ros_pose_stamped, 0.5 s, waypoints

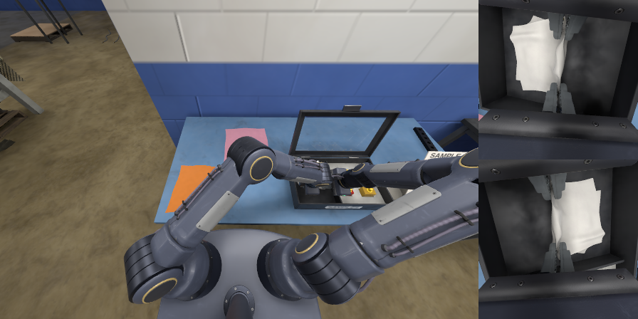R 386 -409 52, 29 16 -94, 96 -3 29, 5. L 387 -317 51, 28 -16 -95, -96 2 -29, 4. Base. Head 0 54. Camera 45 -3 744, 58 0 -81, 0 -100 0
right_pose: {position: {x: 0.3860, y: -0.4092, z: 0.0516}, orientation: {x: 0.698, y: 0.696, z: 0.160, w: 0.048}}
right_gripper: {position: 0.0050}
left_pose: {position: {x: 0.3873, y: -0.3174, z: 0.0514}, orientation: {x: -0.683, y: 0.712, z: -0.157, w: 0.047}}
left_gripper: {position: 0.0042}
base: {forward: 0.0000, left: 0.0000, turn_left: 0.000}
head: {pan: 0.000, tilt: 0.949}

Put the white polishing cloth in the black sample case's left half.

right_pose: {position: {x: 0.3665, y: -0.4089, z: 0.0404}, orientation: {x: 0.701, y: 0.699, z: 0.140, w: 0.026}}
right_gripper: {position: 0.0067}
left_pose: {position: {x: 0.3674, y: -0.3167, z: 0.0401}, orientation: {x: -0.687, y: 0.713, z: -0.136, w: 0.027}}
left_gripper: {position: 0.0063}
base: {forward: 0.0000, left: 0.0002, turn_left: 0.000}
head: {pan: -0.002, tilt: 0.948}
